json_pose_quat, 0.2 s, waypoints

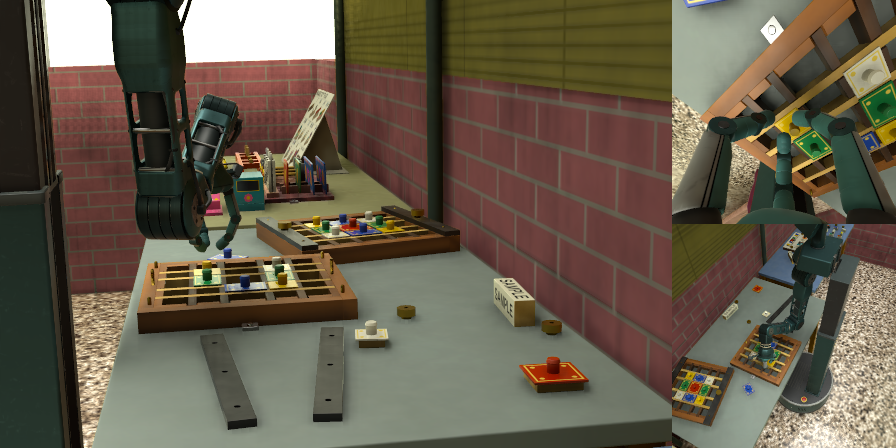R 160 320 85, 0 -2 -100, 31 -95 2, 24, tips 0 -21 152, 17 10 152, -17 10 152. Base. Camera 104 -1409 438, 16 97 -19, 98 -17 -3
{"arm": {"position": [0.160, 0.320, 0.085], "rotation": [0.009, 0.988, 0.156, -0.002], "gripper": 0.024, "thumb": [0.000, -0.021, 0.152], "index": [0.017, 0.010, 0.152], "middle": [-0.017, 0.010, 0.152]}, "base": [0.000, 0.000, 0.000]}

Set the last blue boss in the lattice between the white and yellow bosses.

{"arm": {"position": [0.171, 0.365, 0.082], "rotation": [0.004, 0.992, 0.128, -0.001], "gripper": 0.027, "thumb": [0.000, -0.022, 0.152], "index": [0.019, 0.011, 0.153], "middle": [-0.019, 0.010, 0.153]}}
